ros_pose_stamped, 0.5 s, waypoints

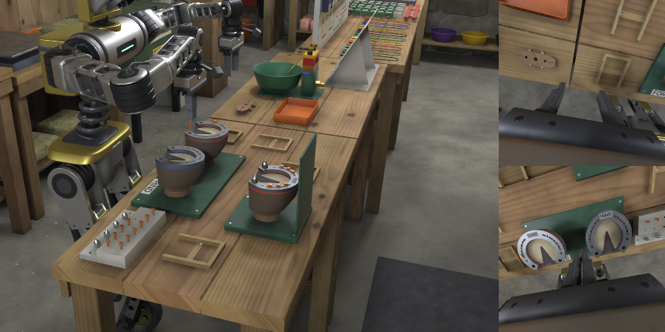R 332 -85 1078, 0 0 -100, -5 -100 0, 5. L 300 390 1063, 0 0 -100, -7 -100 0, 60. Base. Camera 864 -1457 1653, -23 87 -44, 96 27 2
right_pose: {position: {x: 0.3321, y: -0.0851, z: 1.0785}, orientation: {x: 1.000, y: -0.025, z: -0.002, w: 0.002}}
right_gripper: {position: 0.0048}
left_pose: {position: {x: 0.3001, y: 0.3901, z: 1.0633}, orientation: {x: -0.999, y: 0.035, z: 0.000, w: 0.002}}
left_gripper: {position: 0.0596}
base: {forward: 0.0000, left: 0.0000, turn_left: 0.000}

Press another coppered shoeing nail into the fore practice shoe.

right_pose: {position: {x: 0.3627, y: 0.0751, z: 1.0564}, orientation: {x: 1.000, y: -0.021, z: -0.002, w: -0.002}}
right_gripper: {position: 0.0000}
left_pose: {position: {x: 0.3000, y: 0.3901, z: 1.0632}, orientation: {x: -0.999, y: 0.035, z: 0.000, w: 0.002}}
base: {forward: 0.0001, left: 0.0000, turn_left: 0.000}
